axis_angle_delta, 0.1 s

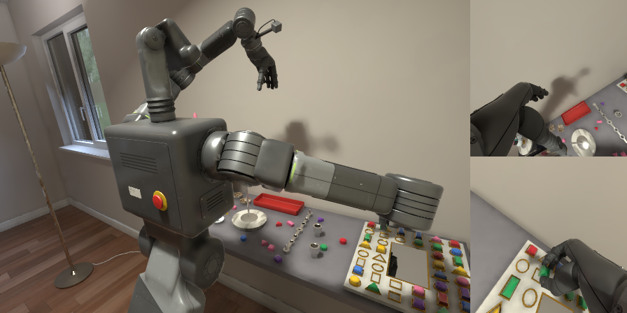R 540 -457 64, 1 0 -100, 100 1 1, 17, tips 15 30 124, 24 61 125, 6 63 125, -10 42 56, -22 42 51. L 420 -66 591, 0 0 -100, -100 0 0, 96, tips 15 12 123, 21 -106 124, 4 -106 125, -13 -107 122, -28 -104 102. Base. Camera -379 -496 608, 76 58 -29, 58 -81 -9

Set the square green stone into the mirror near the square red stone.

right position: 0.1 -0.5 -0.9; rotation: -0.66 0.06 -0.75 0.8; gripper: 0.3; thumb: 0.2 1.6 -0.5; index: -0.1 -0.7 -0.2; middle: 0.0 -0.5 -0.2; ring: 0.0 0.0 0.0; little: 0.1 0.0 0.0
left position: 0.0 0.0 0.0; rotation: -0.96 0.26 -0.05 0.1
base: 0.0 0.0 0.0
